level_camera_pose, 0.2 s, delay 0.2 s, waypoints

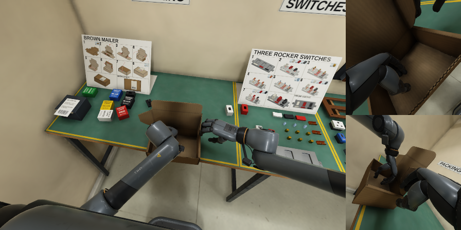R 145 588 350, -40 87 29, -76 -49 43, 32, tips 17 22 123, 26 70 125, 6 71 125, -15 72 121. L -14 672 351, -9 99 -13, -35 -16 -92, 29, tips 17 -23 124, 25 -67 125, 6 -71 125, -15 -72 121. Base. Head 10 52. Camera 1515, 0 78 62, 100 0 0
R536647338460587529424451543032t500500500i500500500m500500500r500500500 L497668338491599487465484408029t500500500i500500500m500500500r500500500 B500500500 E500500

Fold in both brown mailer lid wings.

R533648338465587535433450555032i500502500m500500499 L496672338489598484465482408048t500501500i503470500m500495501
